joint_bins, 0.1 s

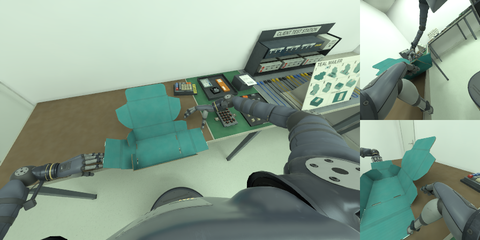R joints 49 54 -75 76 143 -53 -51, 492 -203 847, -37 58 -73, 71 68 18, 96, tips 15 -12 123, 21 106 124, 4 107 125, -13 107 122, -28 104 103. L joints -10 52 -1 89 123 -82 -99, 356 306 840, 4 -54 -84, -7 84 -54, 96, tips 15 12 123, 21 -106 124, 4 -106 125, -13 -107 122, -28 -104 102. Torso joints 723. Base. Head -15 54. Camera 120 -20 1425, 57 -15 -81, -26 -97 0

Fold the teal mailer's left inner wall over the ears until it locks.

126 121 128 127 124 134 131 254 128 128 128 128 128 128 128 128 128 128 128 128 128 128 128 128 128 128 128 128 128 128 255 128 128 128 128 128 128 128 128 128 128 128 128 128 128 128 128 128 128 128 128 128
